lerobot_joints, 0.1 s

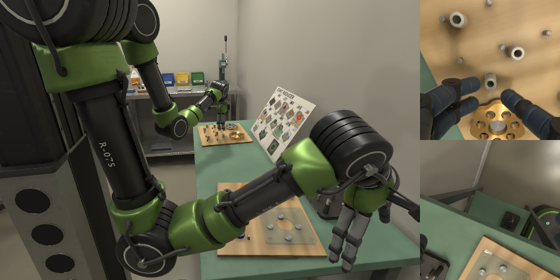R joints 14 1 127 23 -84 149, 514 -280 172, 17 -3 -98, -91 -38 -15, 126, tips 0 -75 146, 12 74 147, -12 74 147. L joints 45 11 100 -14 -73 -159, 427 598 76, 0 0 -100, 40 92 0, 20, tips 0 20 146, 12 -18 146, -12 -18 146. Torso joints 691. Base. Camera 191 -540 515, 13 90 -41, 99 -16 -3
{"right_j1.pos": 13.8, "right_j2.pos": 1.5, "right_j3.pos": 126.9, "right_j4.pos": 22.9, "right_j5.pos": -84.3, "right_j6.pos": 149.3, "right_grip.pos": 100, "right_thumb_x.pos": 0.0, "right_thumb_y.pos": -74.9, "right_thumb_z.pos": 145.6, "right_index_x.pos": 11.5, "right_index_y.pos": 73.7, "right_index_z.pos": 146.7, "right_middle_x.pos": -11.5, "right_middle_y.pos": 73.7, "right_middle_z.pos": 146.7, "left_j1.pos": 44.6, "left_j2.pos": 11.4, "left_j3.pos": 99.6, "left_j4.pos": -14.4, "left_j5.pos": -73.4, "left_j6.pos": -158.6, "left_grip.pos": 16, "left_thumb_x.pos": 0.0, "left_thumb_y.pos": 19.5, "left_thumb_z.pos": 145.6, "left_index_x.pos": 11.5, "left_index_y.pos": -17.8, "left_index_z.pos": 146.1, "left_middle_x.pos": -11.5, "left_middle_y.pos": -18.1, "left_middle_z.pos": 146.4, "t1.pos": 690.7, "forward.pos": 0.0, "left.pos": 0.0, "turn_left.pos": 0.0}

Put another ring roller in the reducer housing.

{"right_j1.pos": 13.8, "right_j2.pos": 1.5, "right_j3.pos": 126.9, "right_j4.pos": 23.0, "right_j5.pos": -84.3, "right_j6.pos": 149.3, "right_grip.pos": 100, "right_thumb_x.pos": 0.0, "right_thumb_y.pos": -74.8, "right_thumb_z.pos": 145.6, "right_index_x.pos": 11.5, "right_index_y.pos": 73.6, "right_index_z.pos": 146.8, "right_middle_x.pos": -11.5, "right_middle_y.pos": 73.6, "right_middle_z.pos": 146.8, "left_j1.pos": 44.3, "left_j2.pos": 11.5, "left_j3.pos": 97.5, "left_j4.pos": -14.7, "left_j5.pos": -71.5, "left_j6.pos": -157.8, "left_grip.pos": 16, "left_thumb_x.pos": 0.0, "left_thumb_y.pos": 19.0, "left_thumb_z.pos": 145.6, "left_index_x.pos": 11.5, "left_index_y.pos": -17.7, "left_index_z.pos": 146.1, "left_middle_x.pos": -11.5, "left_middle_y.pos": -18.0, "left_middle_z.pos": 146.5, "t1.pos": 690.6, "forward.pos": 0.0, "left.pos": -0.2, "turn_left.pos": 0.0}
